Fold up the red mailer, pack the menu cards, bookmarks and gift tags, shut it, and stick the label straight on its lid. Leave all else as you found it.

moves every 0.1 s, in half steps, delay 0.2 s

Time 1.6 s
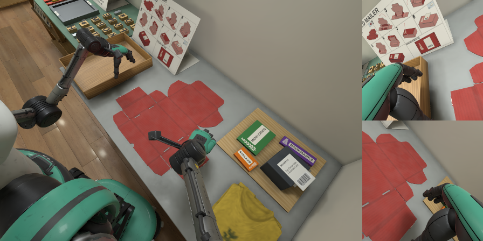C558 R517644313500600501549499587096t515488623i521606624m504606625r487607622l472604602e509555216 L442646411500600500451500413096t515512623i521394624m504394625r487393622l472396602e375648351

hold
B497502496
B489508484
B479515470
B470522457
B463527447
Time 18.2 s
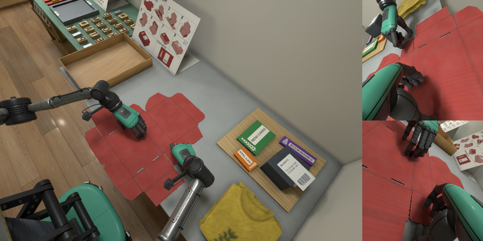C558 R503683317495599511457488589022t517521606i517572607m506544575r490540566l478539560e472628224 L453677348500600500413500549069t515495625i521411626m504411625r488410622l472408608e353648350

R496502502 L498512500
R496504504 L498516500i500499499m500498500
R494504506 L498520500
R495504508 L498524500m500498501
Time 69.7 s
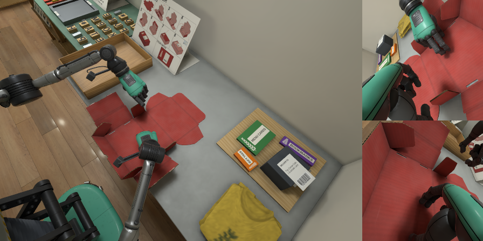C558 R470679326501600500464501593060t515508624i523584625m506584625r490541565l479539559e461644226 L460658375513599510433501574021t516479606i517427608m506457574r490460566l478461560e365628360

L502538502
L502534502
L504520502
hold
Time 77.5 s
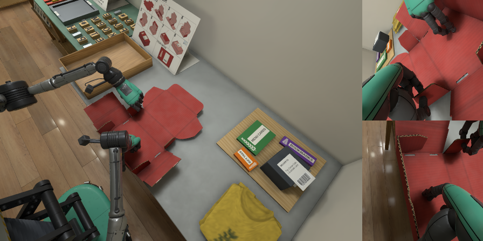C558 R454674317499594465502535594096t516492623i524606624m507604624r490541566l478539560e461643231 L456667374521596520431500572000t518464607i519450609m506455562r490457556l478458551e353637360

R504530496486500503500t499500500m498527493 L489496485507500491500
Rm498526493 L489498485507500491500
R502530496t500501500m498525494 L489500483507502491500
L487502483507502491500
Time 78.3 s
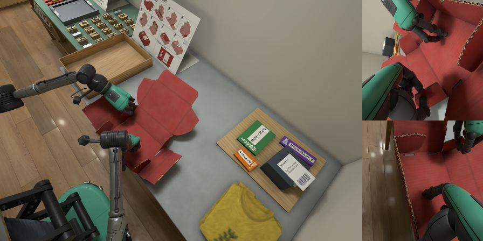C558 R454674317500594465502535594096t515492623i524606624m506607623r490541566l478539560e461643231 L450665369534588533430500572000t517463607i519450609m506455562r490457556l478458551e339641359

Rt500497500m498521496 L489512483507500491500
Rt500498500m499520497 L489514483509500491500
Rt500499500 L489514485509502491500
Rt500501500m499519497 L489516485508502493500e468500496
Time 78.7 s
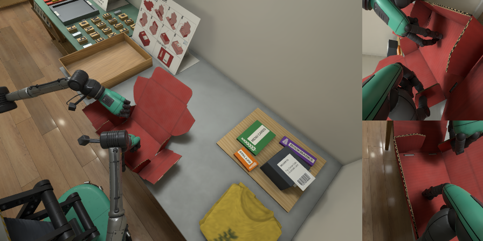C558 R454674317500594465502535594096t515488623i524606624m506606624r490541566l478539560e461643231 L448666366541583539430500572000t517463606i519450609m506455562r490457556l478458551e332643358

Rm499519497 L491518485508500493500
Rm499518498 L491520487507500491500
Rt500502500 L491522487507502491500
Rt500502500 L491522487507502491500
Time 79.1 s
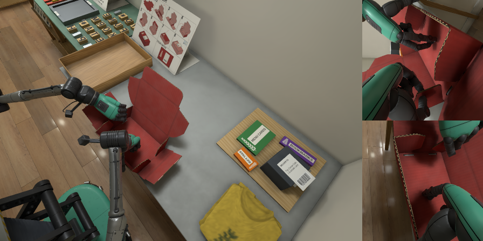C558 R454674317500594465502535594096t516488623i524606624m506606624r490541566l478539560e461643231 L445667364546577545430500572000t517463606i519450609m506455562r490457556l478458551e327643357

Rt500502500m499517498 L491526487509500491500
Rt500502500 L491530487511500489500
L493526490509502491500
L498518496
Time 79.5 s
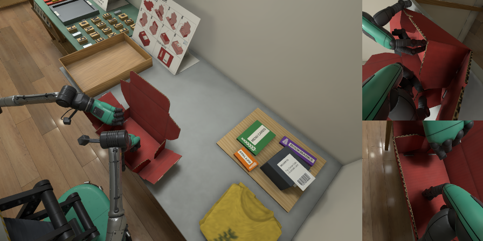C558 R454674317500594466502534594096t516491623i524606624m506606624r490541566l478539560e461643231 L443669361552570550430500572000t517463606i519450609m506455562r490457556l478458551e321644354

Rt499497501
Rm499516498 L504510502498500502500
Rt499498500
hold
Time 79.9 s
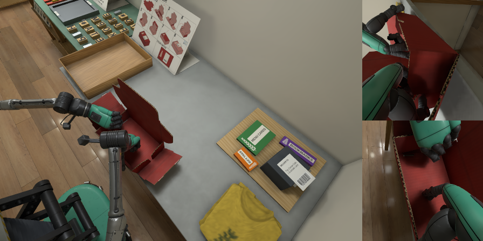C558 R454674317500594466502534594096t516489623i524606624m506606625r490541566l478539560e461643231 L442671360555565553431500572000t517463606i519450609m506455562r490457556l478458551e317645353

Rm499516499
Rt500502500
Rt500503500 Lt504480489i505520481
Rm499516498
Rt500500501
hold
Rt499499500m499517497
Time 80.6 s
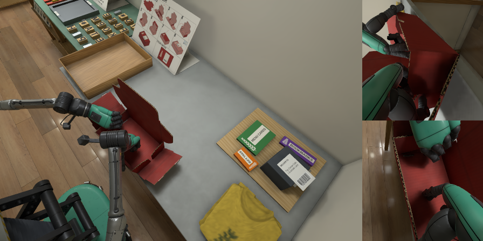C558 R454673317500594466502534594096t516490623i524606624m506605626r490541566l478539560e461643231 L442671360555565553431500572000t517464606i519450609m506455562r490457556l478458551e317645353

hold
Rt499502500 L504510502500500500500
Rm500517497 L502510502507500491500
Rt500502500 L498510502517500485500
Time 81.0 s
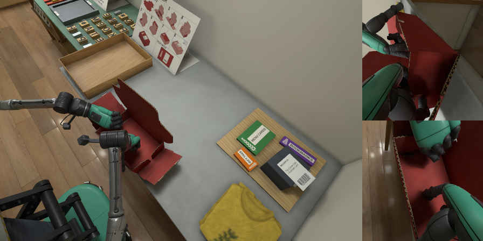C558 R454673317500594466502534594096t515487623i524606624m506606625r490541566l478539560e461643231 L442671360555564553431500572000t517464606i519450609m506455562r490457556l478458551e317645353

L496510504521502480500
Rt500502500m499518497 L496508504521502480500
Rt500502501 L498506504513500487500
hold
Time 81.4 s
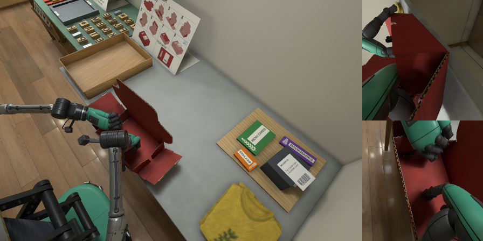C558 R454673317500594466502534594096t515489623i524606624m507605625r490541566l478539560e461643231 L441671361564548560431500572000t517463607i519450609m506455562r490457556l478458551e311647349

Rt500500501 L500508500
Rt500499500m499519497
hold
Rt499501500m499519496
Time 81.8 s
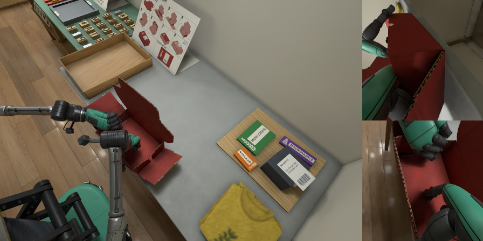C558 R454673317500594466502534594096t516487623i524606624m507606625r490541566l478539560e461643231 L441671361564546561431500572000t517463607i519450609m506455562r490457556l478458551e311647348

Rt499501500
hold
Rt499502500
hold
Rt500502500
Rt500502500
Rt500502501
Rt500500501m498520496
Rt500499500
Rt500499500
hold
Rt500501500
hold
Rt500502500
Rt499502500
Rt499502500
Rt500503500 Lt505480487i505520480
Rt500503501
hold
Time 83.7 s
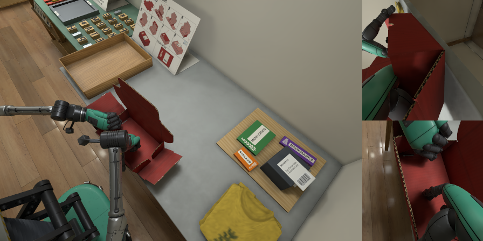C558 R454673317500594466502534594096t516490623i524606624m506606625r490541566l478539560e461643231 L441671361564546561431500572000t517463607i519450609m506455562r490457556l478458551e311647348

Rt500499501
hold
Rt500501500
hold
hold
Rt499502500
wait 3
Rt499501500
hold
Rm498519496
Rt500501501
hold
hold
Rt499501500
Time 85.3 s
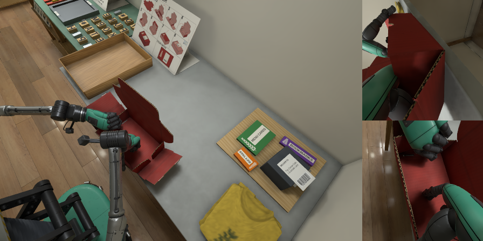C558 R454674317500594466502534594096t516491623i524606624m506606625r490541566l478539560e461643231 L441671361564547561431500572000t517463607i519450609m506455562r490457556l478458551e311647348

hold
Rm498518497
hold
hold
hold
Rm499518497
Rt500501500
hold
Rm499517498
hold
hold
Rt499501500
hold
hold
Rm498518497
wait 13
Rm499518497
hold
hold
hold
hold
hold
hold
hold
hold
hold
hold
Rm499519497
hold
R504532494484500503500
R508532493484490503500
R512534493486480503500
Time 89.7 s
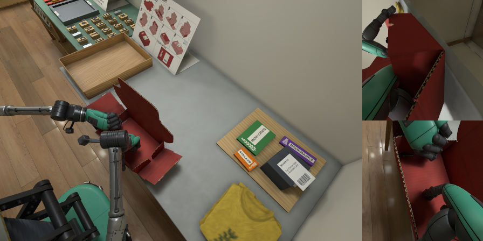C558 R454674317500594466502534594096t516492623i524606624m506605625r490541566l478539560e461643231 L441671361564546561431500572000t517463607i519450609m506455562r490457556l478458551e311647348

R514532495486476503500m499519497
R514532495484476501500t496501500
R512532495484484503500
R510532495486492503500t494502500
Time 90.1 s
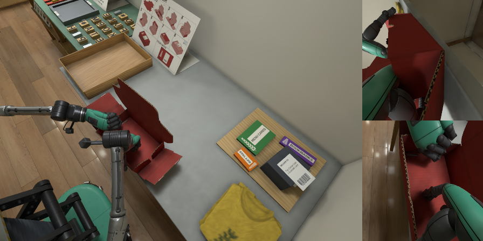C558 R455674317504594466491534593096t519491623i524606624m506605625r490541566l478539560e462642231 L441671361564546561431500572000t517463607i519450609m506455562r490457556l478458551e311647348

Rt493502500m500520496
hold
Rt492502500
Rt492502500
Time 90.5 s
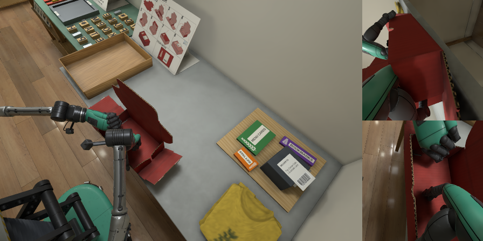C558 R456673317507594465484535592096t519491623i524606624m506605625r490541566l478539560e462641232 L441671361564546561431500572000t517463607i519450609m506455562r490457556l478458551e311647348

Rt492502500m500521496
Rt492502500
Rm501521496
hold
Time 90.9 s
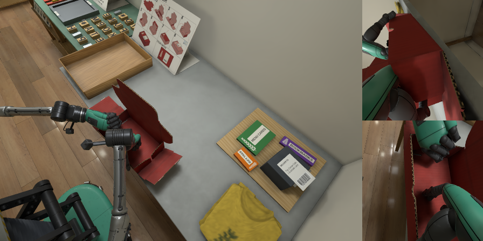C558 R456673317507594465484535592096t517491623i524606624m506605625r490541566l478539560e462641232 L441671361564546561431500572000t517463607i519450609m506455562r490457556l478458551e311647348

Rt493503500m501521495
Lt506480487
hold
Rt494502500m500521495
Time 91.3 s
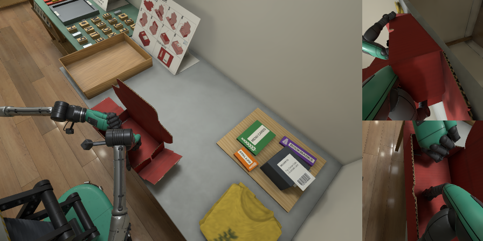C558 R456674317507594465484535592096t515491623i524606624m506605625r490541566l478539560e462641232 L441671361565545561431500572000t517463607i519450609m506455562r490457556l478458551e311647348

hold
hold
Rt495502500m500521496
hold
hold
Rt496502500
Rm500520496
hold
hold
hold
Rm500520497
Rt496502500
hold
hold
Rt496501500
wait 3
Rt497502500
Rm500521496
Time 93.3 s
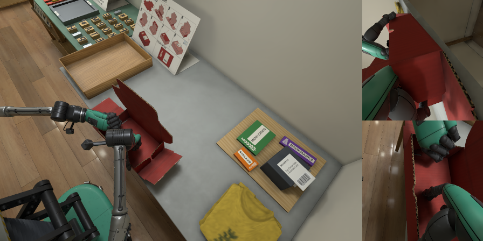C558 R456674317507594465484535592096t516492623i524606624m506605625r490541566l478539560e462641232 L441671361565545561431500572000t517464607i519450609m506455562r490457556l478458551e311647348

hold
hold
hold
hold
hold
Rm500521495
hold
Rm500522495
hold
Rt496501500m500521496
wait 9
Rm499521496
hold
hold
hold
hold
hold
hold
hold
Rm500520496
hold
hold
hold
hold
L504506500500494500500
L504506500502486500500
L502506500502482498500
Rm499520497 L502504502502480498500
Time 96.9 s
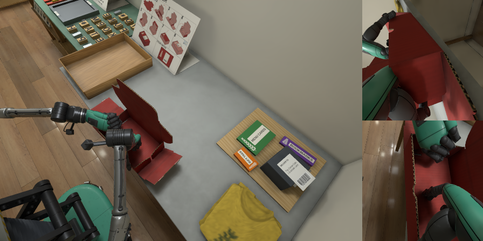C558 R456674317507594465484535592096t515491623i524606624m506605625r490541566l478539560e462641231 L441671360562545564428500569000t517464607i519450608m506455562r490457556l478458551e311651344

L502504502502480500500
L502504502502482500500
Rt497501500 L500504502502488500500
hold
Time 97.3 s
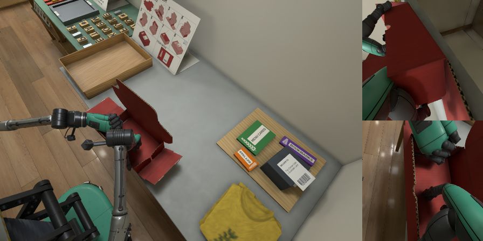C558 R456674317507594466484535592096t515491623i524606624m506605625r490541566l478539560e462641231 L441671360554543572420500560000t517464607i520450608m506455562r490457556l478458551e314658333

Rt498501500
Rm499519496
Rt500501500
hold
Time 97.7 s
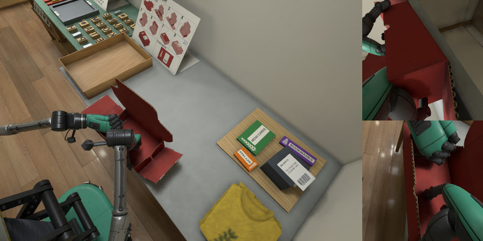C558 R457674317507594466483535592096t513492623i524606624m507606625r490541566l478539560e462641231 L441671360553543574419500558000t518464607i520450608m506455562r490457556l478458551e314659331

Rt501500500
Rt501500500
Rt501500500
Rt501500500m498518496
hold
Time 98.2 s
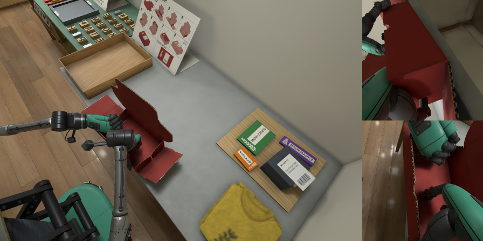C558 R457674317507594466483535592096t515492622i524606624m507606625r490541566l478539560e462641231 L441671360553543574419500558000t518464607i520450608m506455562r490457556l478458551e314659331

Rm498518497
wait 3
Rm498517497
hold
Rm498517498
hold
hold
L496504506498508502500
Rm498517497 L492506507498514502500
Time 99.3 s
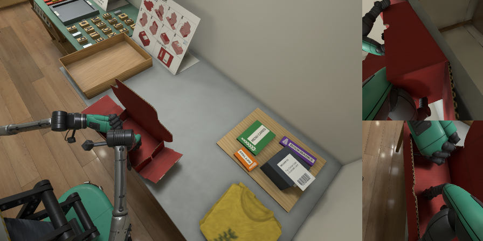C558 R457674317507594466483534592096t516492622i524606624m506606625r490541566l478539560e462641231 L441671360553543574419500558000t518464607i520450608m506455562r490457556l478458551e314659331

L494506506502510498500
L496506504506504496500
L498506502
hold
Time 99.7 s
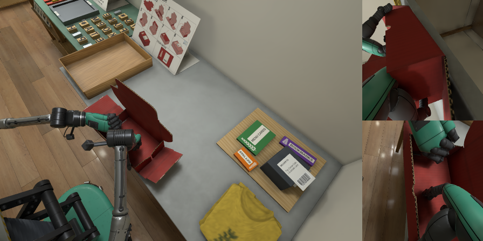C558 R457674317507594466483534592096t516492622i524606624m506606625r490541566l478539560e462641231 L440671361558542570423500564000t518464607i520450608m506455562r490457556l478458551e311655337

L498506502502500498500
hold
hold
Rt499500500
Rm497516498
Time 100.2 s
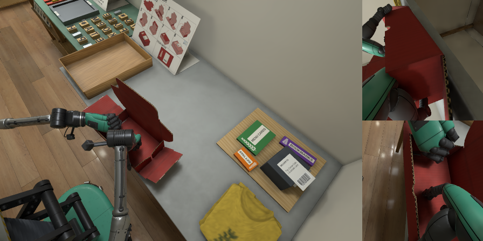C558 R456674317507594466483534592096t515492622i524606624m506606625r490541566l478539560e462641231 L440671361558541570423500564000t518464607i519450608m506455562r490457556l478458551e311655337

hold
Rt499501500
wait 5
Rt498500500
Rm497517497 Li505519481
hold
hold
hold
hold
Rt499501500
hold
R501522492t500508503i499492501m499500500
R497502486t500507502i499487501m500490500
R499470484494498502500t500505502i500487501m500487501
R507432483515492507500t500501500i500489500m501486501
R515406485533488510500i500496500m500488500
R521402482539486511500i500497500m500490500
